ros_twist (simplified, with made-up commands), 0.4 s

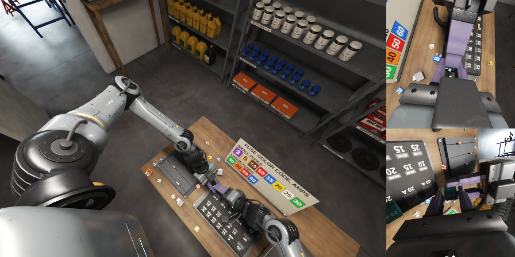R 352 74 125, -14 69 -71, -13 69 71, 37. L 347 97 111, 14 -70 -70, -98 -19 0, 27. Base. Camera 196 55 893, 26 40 -88, 84 -55 0

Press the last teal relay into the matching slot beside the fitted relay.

right_twist: {linear: {x: 0.000, y: 0.000, z: 0.000}, angular: {x: 0.00, y: 0.00, z: 0.00}}
right_gripper: {position: 0.000}
left_twist: {linear: {x: 0.000, y: -0.001, z: -0.001}, angular: {x: 0.00, y: 0.00, z: 0.00}}
left_gripper: {position: 0.050}
cmd_vel: {linear: {x: 0.000, y: 0.000}, angular: {z: 0.000}}
